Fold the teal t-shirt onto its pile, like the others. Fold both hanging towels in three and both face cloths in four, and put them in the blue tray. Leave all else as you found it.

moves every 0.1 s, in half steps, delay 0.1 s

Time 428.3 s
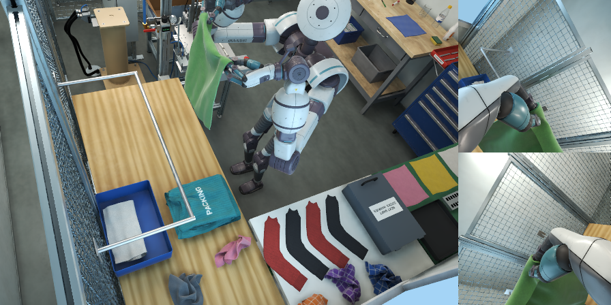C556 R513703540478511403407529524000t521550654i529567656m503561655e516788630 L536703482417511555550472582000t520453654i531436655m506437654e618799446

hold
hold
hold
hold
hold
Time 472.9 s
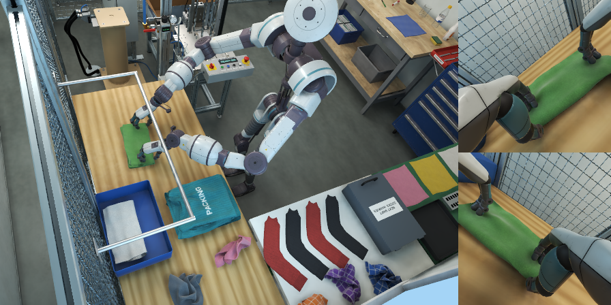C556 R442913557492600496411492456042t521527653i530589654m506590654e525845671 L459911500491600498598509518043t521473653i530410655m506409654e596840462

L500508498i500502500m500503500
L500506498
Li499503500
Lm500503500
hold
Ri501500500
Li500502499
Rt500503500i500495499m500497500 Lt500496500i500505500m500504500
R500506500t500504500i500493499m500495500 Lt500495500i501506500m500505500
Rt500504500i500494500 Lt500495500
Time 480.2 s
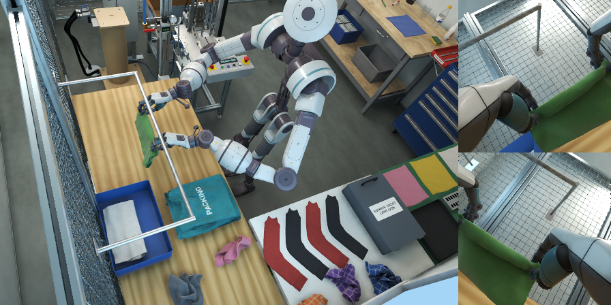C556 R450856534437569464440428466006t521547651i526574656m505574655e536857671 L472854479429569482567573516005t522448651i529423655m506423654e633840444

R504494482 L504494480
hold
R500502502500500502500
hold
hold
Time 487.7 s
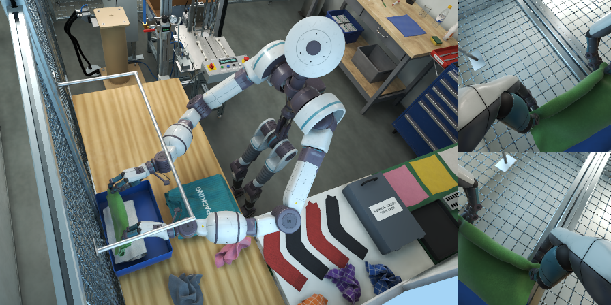C556 R432861419435566462443425467006t521548651i526574656m505574655e522857557 L455859365427566482564575515005t522448651i529423655m506423655e625836390

R464534484504500496500 L466534482500498496500
R472546488504500494500 L474548488500498492500
R480554492504500492500 L480550492502500490500
R484552496504500492500 L486548492502500490500
R494552498506500488500 L496554496502500486500
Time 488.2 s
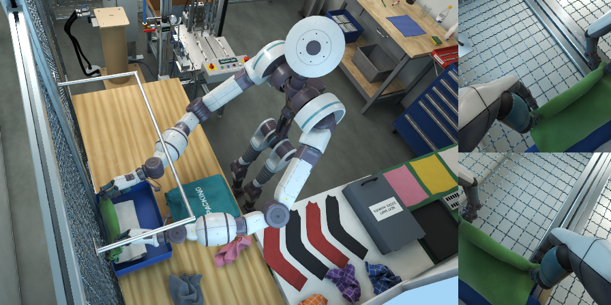C556 R423872415438570465439429465006t521547651i526574656m505574655e522853548 L446870361430570483568572516005t522448651i529423655m506423654e612835395

R504556502508500486500e496496494 L504554502504498484500
R514548506508500486500e496498504 L514546504504498484500
R524548512508500486500t504527489e500504510 L526546508504500482500
R532546514508500484500i503474490 L534544510504500482500
R534540512508500484500 L536540512504500482500
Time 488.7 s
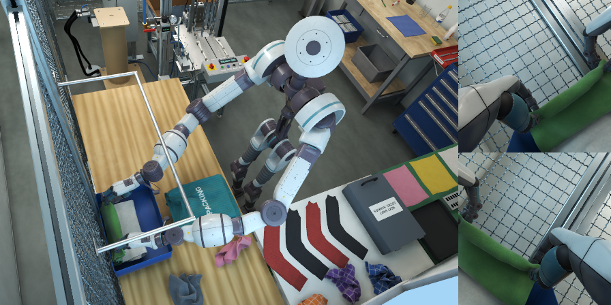C556 R425886416447579469432439460006t521547651i526573655m505573655e522853547 L448884362440579485577561519005t522448651i529423655m506423654e609828392

R536540512510500484500m501488495 L536540512504500482500
R536542514510500482500t501529488 L536538512506500480500
R536538514510500482500 L536538514506500478500
R536534514510500482500t501530488 L536532514504500478500
R532528512510500484500 L532528512504500480500
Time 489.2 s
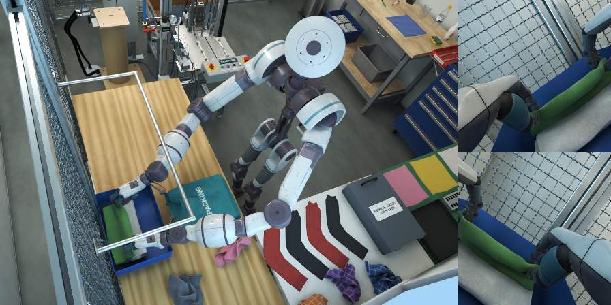C556 R435897420459588476423453456006t525545652i534570655m505571654e523856550 L458895366454588489585548521005t522449652i529424654m506424654e611816386

R524518510508500486500t501531487m501490495 L524516508504500484500
R512508504i495477490 L514506502
hold
hold
Ri501476490
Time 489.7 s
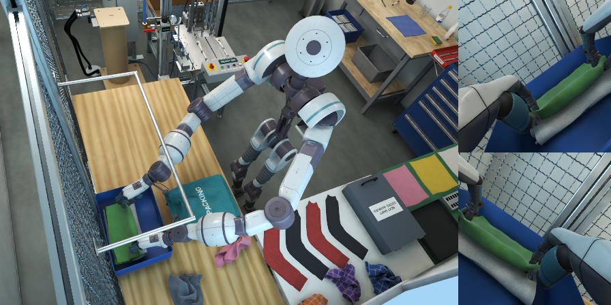C556 R441901421467593481420462454005t522545652i528571655m505570654e524856551 L464900368463593491590538522005t522449652i529424654m506424654e609807383

hold
hold
Rt500532487
Ri491480491
Rt500532487m501491496 L500500500
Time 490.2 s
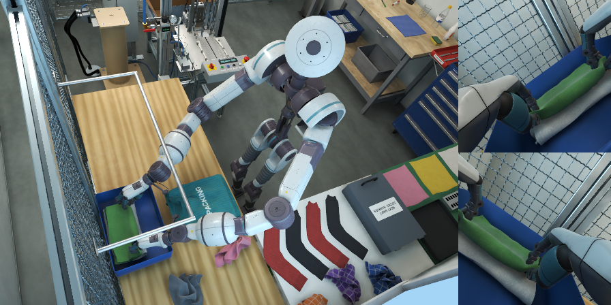C556 R441901422467593481419462454004t526544653i539567655m506570653e523856551 L464900368463593491590538522005t522449652i529424654m506424654e609806383

R500498500t499521492i492488494m501497498 L500498500t502484493i500512496m500505498
R498496502t498500498i494506498m500509500 Lt500506499i500498499m500495500
R498496502t498485500i496517500m500516501e492494506 L500496500t500521501i500489500m500488501
R498496502t499482501i498518500m500517501 L500496500t500523501i500487500m500487501
R500496500t499482501i498516500m500513501 L500496500t499521501i500488501
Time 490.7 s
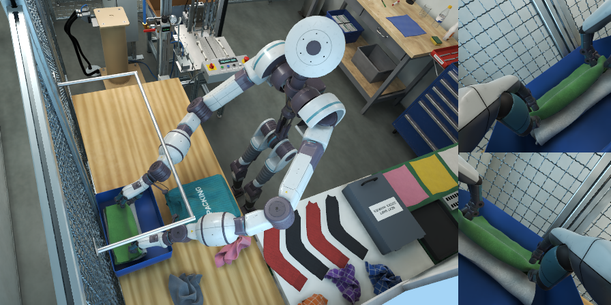C556 R441901422467593481420462454016t522541652i531576654m506578654e523856552 L464899368463593491590538522016t522457652i529421654m506419654e609806383

Rt499493500i499506499m500505500 L500496500t500508500i500496500m500497500
R502496498t500499500i499500500 L500496500t500501500
R502494500t500502500i500498500m500499500 L500496500t500497500i500501500m500501500
R504486502m500499500 L504486502
R506478504 L508478502e506472490
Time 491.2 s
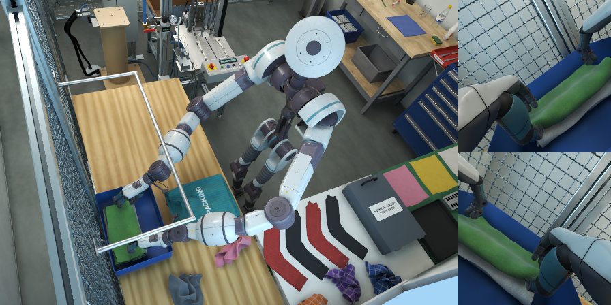C556 R441900422467593481420462454042t521527653i529589655m506589654e522855552 L464898368463593491590538522042t521474653i530411654m506411654e609805383

R508472502 L508470504e506466488
R510468504 L508468504
R512462506 L512462506
R512450506 L512448504
R512438504 L512438504
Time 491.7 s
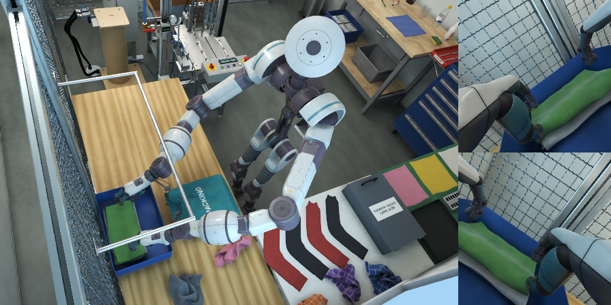C556 R443892423467593481419462454041t521527653i529588654m506589654e521855555 L466891369463593490590538522040t521472653i530411654m506412654e612798379

R516442504e484486510 L514442506
R522448508 L522448508
R526448510 L526448510
R530448512 L530448510
R530450510 L528450512
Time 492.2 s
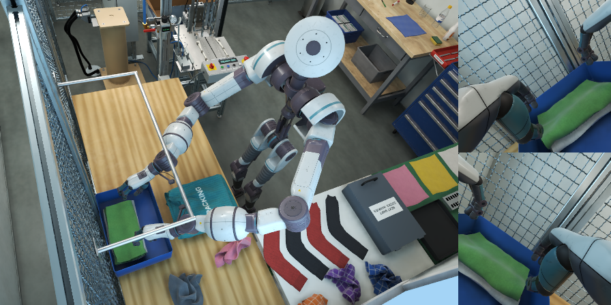C556 R448877425467592481420462454041t521527653i529588654m506589654e518853558 L471875371463593490590538522040t521472653i530411654m506412654e618786375

R520470506 L518470508
R506490502 L506490504e500480500
Le494488502
hold
hold
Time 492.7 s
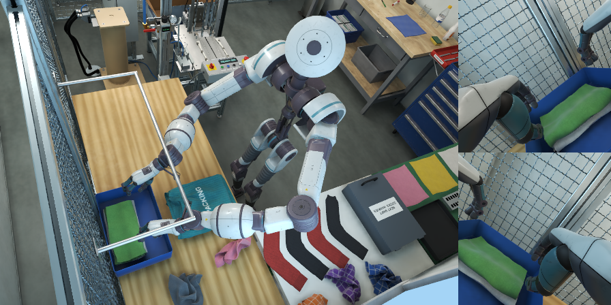C556 R452870426467593481420462454041t521527653i529588654m506589654e518852560 L475868372463593490590538522040t521472653i530411654m506412654e622780373

hold
R502498500 L502496498
R502500498
hold
hold
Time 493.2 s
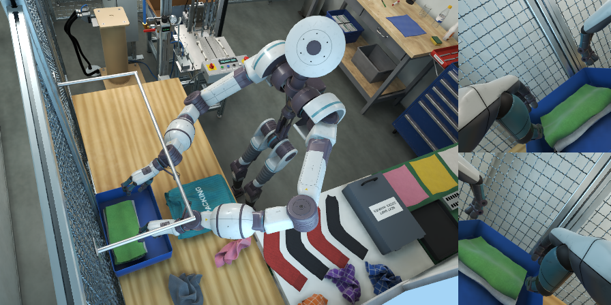C556 R452870426467593481420462454041t521527653i529588654m506589654e518853559 L475868372464593491590538522040t521472653i530411654m506412654e622780373

R500500500
hold
R508496506502498498500
R522486512502496496500
R542476521504492496500e490496526
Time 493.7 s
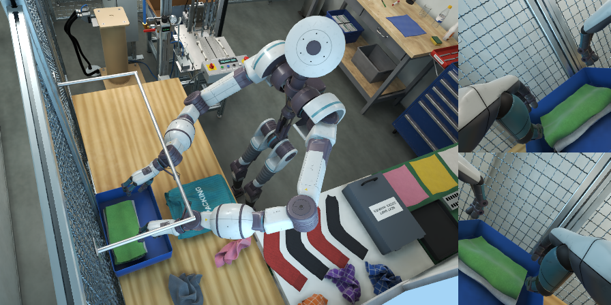C556 R453870426468593481420463454041t521527653i529588654m506589654e518853560 L475869372464593491590538522040t521472653i530411654m506412654e622780373

R562468527506490492500e490496532
R574466529508488490500e492496528
R580468525508488490500e496498522
R584476521508488488500e498500516
R588482519508488488500e500504512
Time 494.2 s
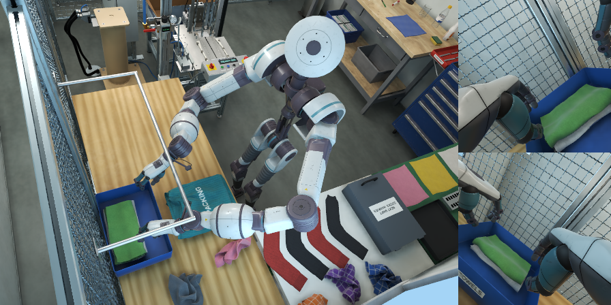C556 R469862433475595483422470445041t521527653i529588654m506589654e516852567 L475868372463593491590538522040t521472653i530411654m506412654e622780373

R588488517508488490500e502504510
R588494515508486490500
R590498505508484492500
R592502495506484494500
R592506483504484494500
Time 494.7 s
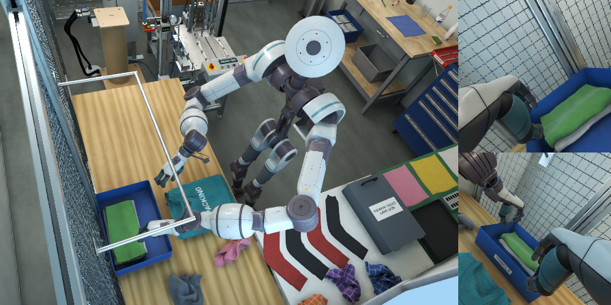C556 R492860437484598487427479435041t521527653i529588654m506589654e517854569 L475868372464593491590538522040t521472653i530411654m506412654e622780373

R588508475504486494500
R584508471506486496500e510506464
R584506467504486496500e510504460
R584508465504486496500
R584510463504486496500
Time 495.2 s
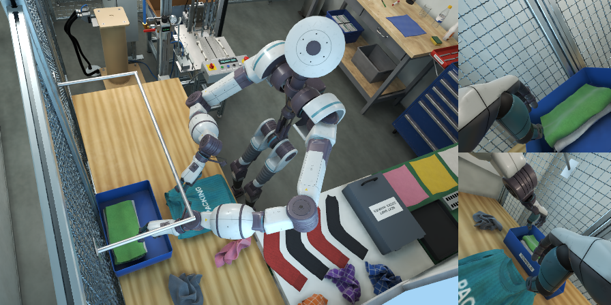C556 R516861431489599489436484425041t521527653i529588654m506589654e521857562 L475869372464593491590538522040t521472653i530411654m506412654e622780373

R582510463504486496500
R582512463504486496500
R582514463504486496500e521506456
R582514465504486496500
R582516467504488496500
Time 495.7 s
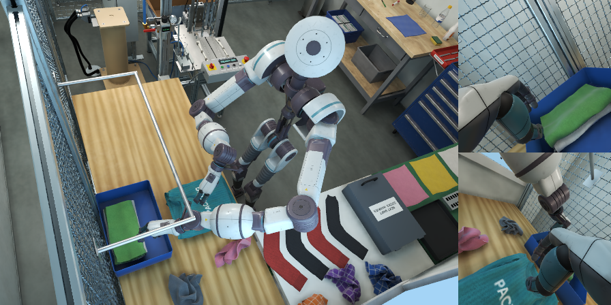C556 R538865421493599491446489417041t521527653i529588654m506589654e527859550 L475869372464593491590538522040t521472653i530411654m506412654e622780373

R582520469504490496500
R582522467502490498500
R580524465502490498500
R578530465504490498500e532506460
R576534465504490498500e532504460
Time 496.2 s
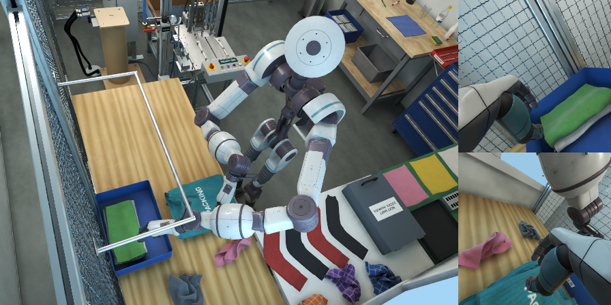C556 R560870412497600494454493411041t521527653i529588654m506589654e536862538 L475869372464593491590538522040t521472653i530411654m506412654e622780373

R568532469504490498500e530506466
R552528475502492498500e526506474
R530516484500494498500
R514504492
R502502500
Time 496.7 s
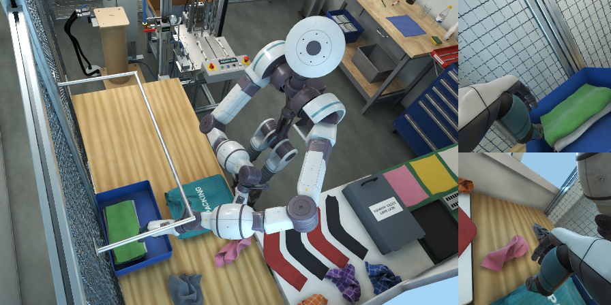C556 R576877405498600497461496408041t521527653i529588654m506589654e543863530 L475868372463593491590538522040t521472653i530411654m506412654e622780373

hold
hold
hold
R510506488t500501500i500499500m500498500
R524516474500498500500t500504500i500496500m500495500e496484476
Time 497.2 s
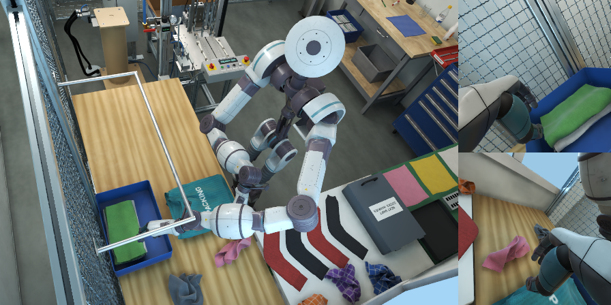C556 R576877405499600497461496408041t521527653i529588654m506589654e543863530 L475869372464593491590538522040t521472653i530411654m506412654e622780373

R538526460502494500500e480462460
R545534451500492500500t500501500i501500500m500501500e473450452
R547548451500490500500t500506499i500496499m500498499e475448452
R543558459500490498500t500500501i500499500m500499500e477450458
R536564468498492498500t500502500m500499500e488464468
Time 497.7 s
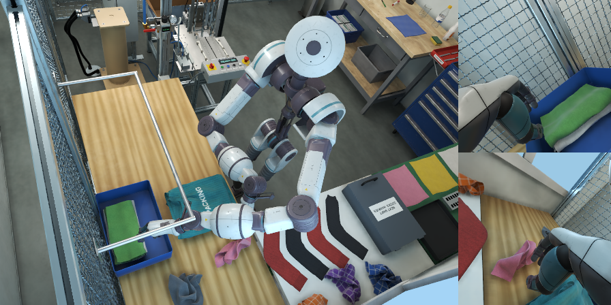C556 R586885395498600498466497406034t522531653i530585654m506586654e539854520 L475869372464593491590538522040t521472653i530411654m506412654e622780373

R528568476498494498500t501508498i500495499m500497499e506492482
R520562486t500501499i500501500m500500501e516512496
R512548494498496498500t500498501i500501501m500500501
R504524498t499495501m500501501
hold
